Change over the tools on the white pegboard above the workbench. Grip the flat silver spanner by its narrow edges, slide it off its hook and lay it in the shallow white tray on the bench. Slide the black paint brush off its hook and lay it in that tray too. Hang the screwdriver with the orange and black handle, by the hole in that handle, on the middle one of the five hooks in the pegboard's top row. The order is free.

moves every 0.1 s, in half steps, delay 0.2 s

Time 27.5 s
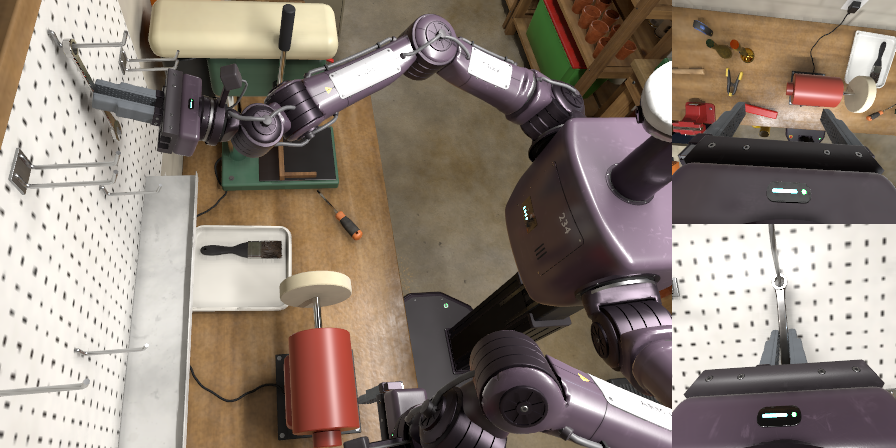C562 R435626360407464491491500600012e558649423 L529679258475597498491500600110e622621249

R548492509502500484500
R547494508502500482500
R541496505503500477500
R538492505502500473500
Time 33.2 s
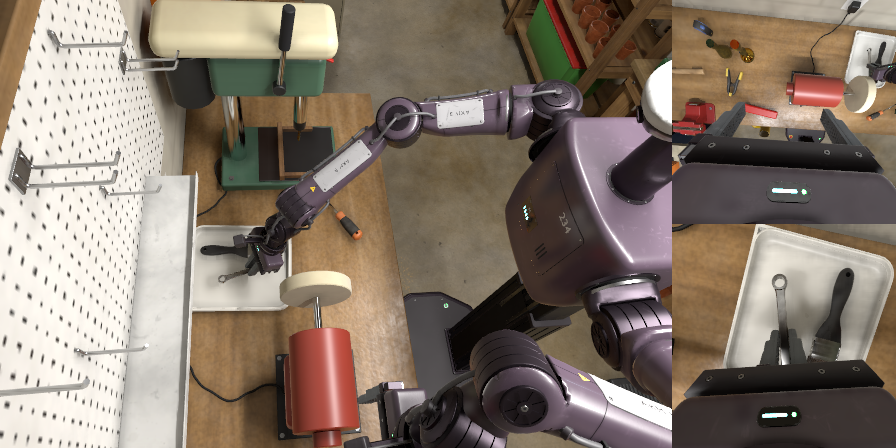C562 R474799369461591484462500592012e556697416 L530679258474597498491500600110e622621249

R501530499
R501538499
R501538499
R504530501
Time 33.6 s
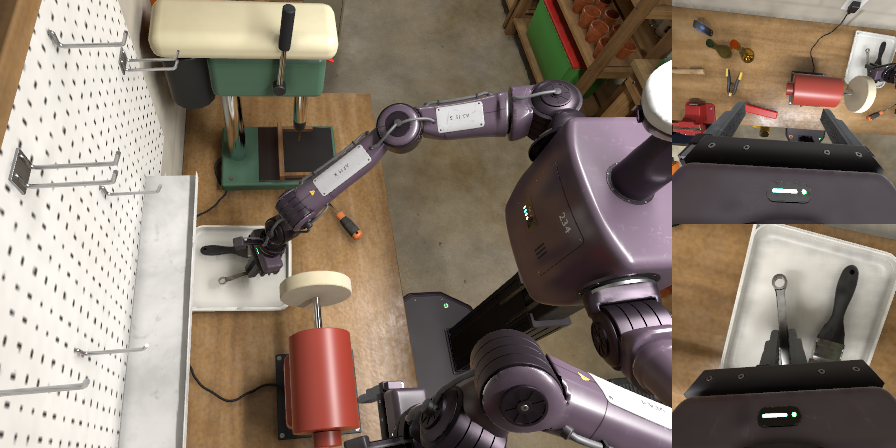C562 R473803369462591484462500592012e557701410 L530679258474597498491500600110e622621249

R506520503500500500517
R504508504
hold
hold
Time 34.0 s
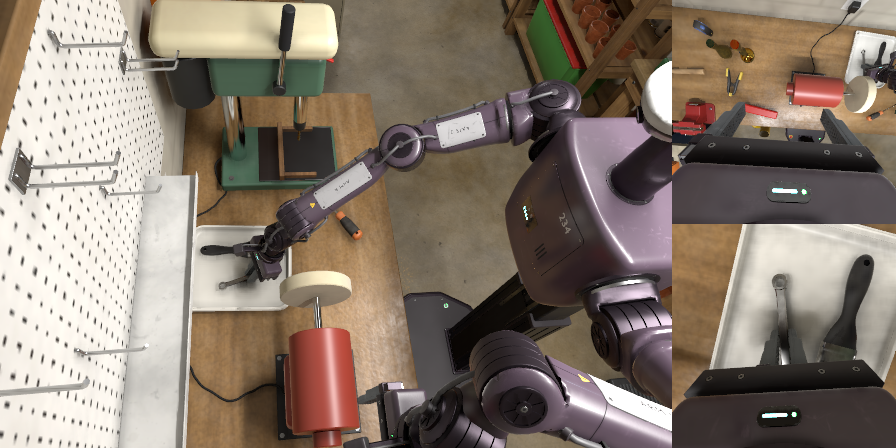C562 R473810368462591484462500592012e559706404 L529679258474597498491500600110e622621249

hold
hold
hold
hold
hold
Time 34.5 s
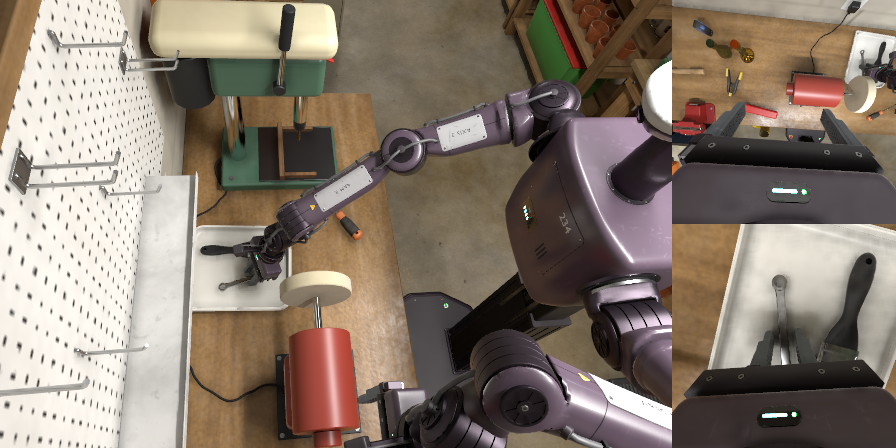C562 R473810368462591484462500592029e559706404 L529679258474597498491500600110e622621249

hold
R510494504
hold
hold
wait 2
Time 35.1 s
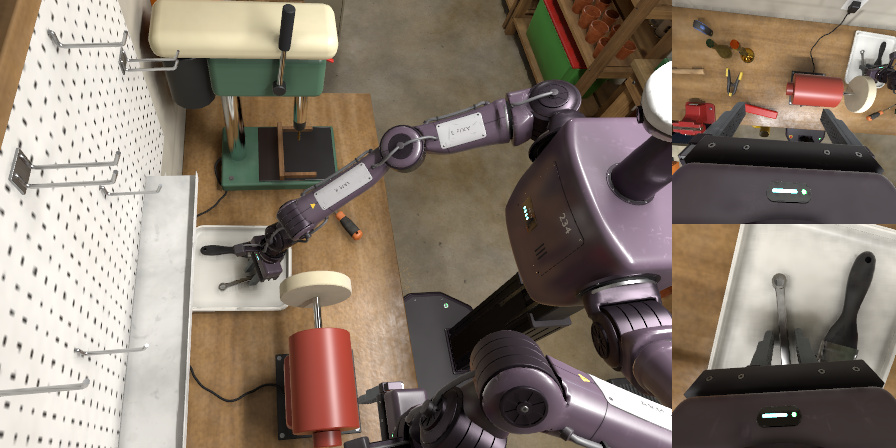C562 R473810369462591485462500592029e559706406 L530679258474597498491500600110e622621249

R506476503
R507454504
R515444513501490499500
R532450519503478494503
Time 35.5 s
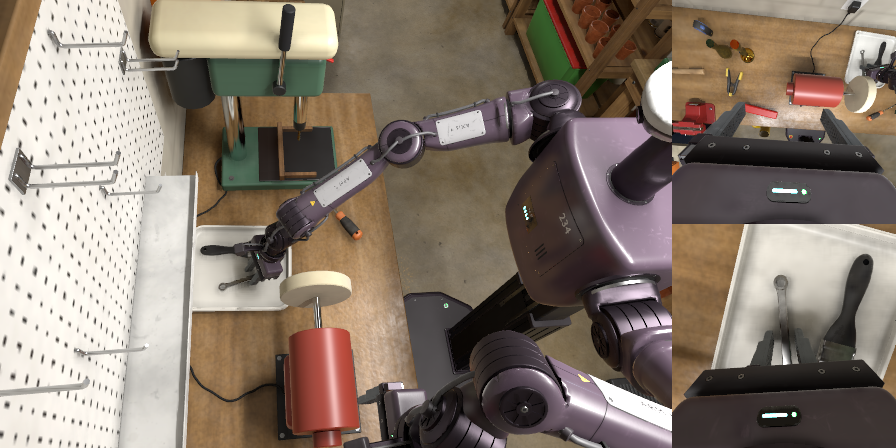C562 R473805369461591484462500592029e557702411 L529679258474597498491500600110e622621249

R542468523503470492500
R548488526504466490505
R549498528503464492500e498476530
R549498528502462490506
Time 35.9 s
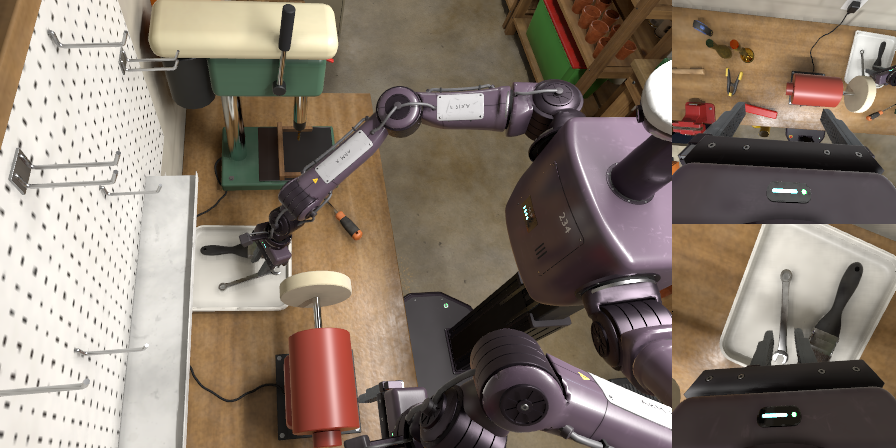C562 R483798374471594479441500581034e556693423 L530679259474597498491500600110e622621249

R549498528500462492500
R549496528500462492500
R552496528499462493500
R552496528496464493503
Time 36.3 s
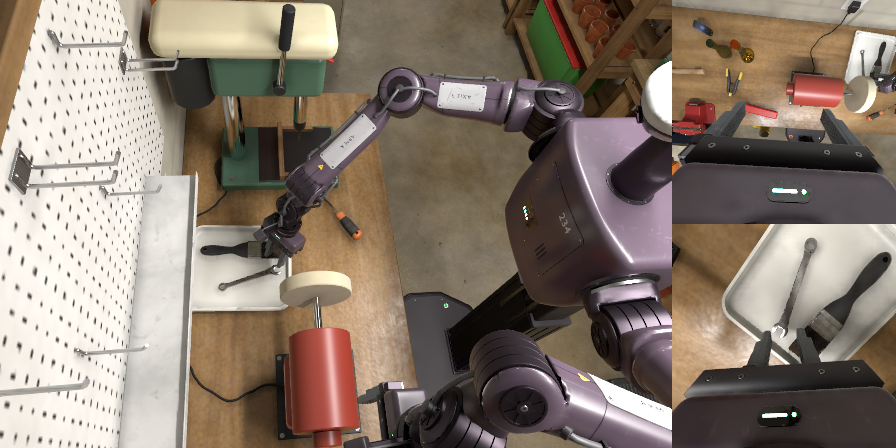C562 R492798379482595474422503563035e556688431 L529679258475597498491500600110e622622249

R551496529496464493500
R552496528494462494500
R552496528493462496500e510498527
R552498528492464494504e512508527
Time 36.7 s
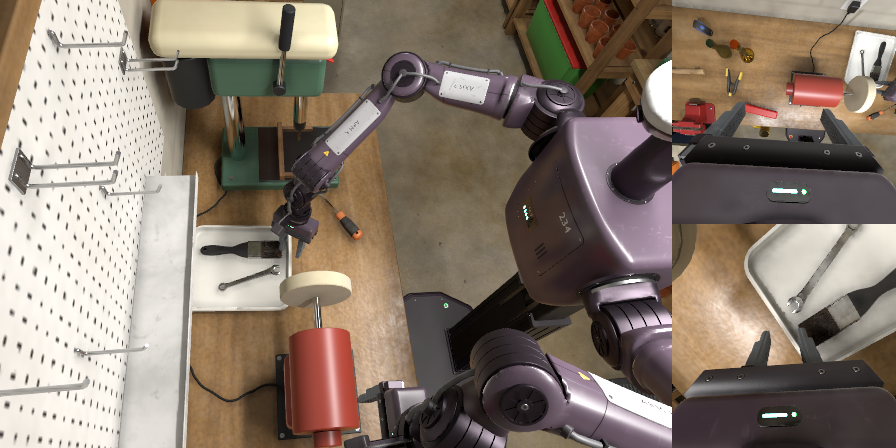C562 R503798384495595468408508538038e558684438 L530679259474597498491500600110e622622249

R553498529492464494500e512506524
R553496526490464496500
R552494528489464497500e512498521
R553494529486464497503e514504523
